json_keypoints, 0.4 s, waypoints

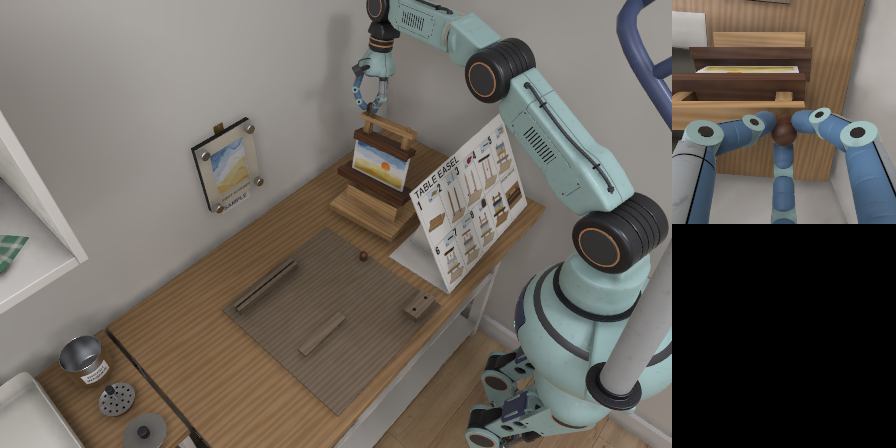R 589 -282 1093, 4 21 -98, 73 -67 -11, 17, tips 0 -16 146, 14 8 146, -15 8 145. Base. Camera 185 776 1862, 30 -61 -73, -91 -42 -2
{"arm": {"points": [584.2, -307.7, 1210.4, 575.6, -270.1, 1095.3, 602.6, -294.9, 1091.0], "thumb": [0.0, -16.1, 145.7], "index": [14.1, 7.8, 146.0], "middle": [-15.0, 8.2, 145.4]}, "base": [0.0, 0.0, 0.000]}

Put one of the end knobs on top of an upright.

{"arm": {"points": [584.1, -305.8, 1201.3, 581.0, -273.2, 1085.3, 597.1, -288.1, 1082.8], "thumb": [0.0, -9.4, 142.7], "index": [4.9, 2.7, 140.9], "middle": [-6.2, 3.4, 141.3]}, "base": [-0.2, 0.0, 0.000]}
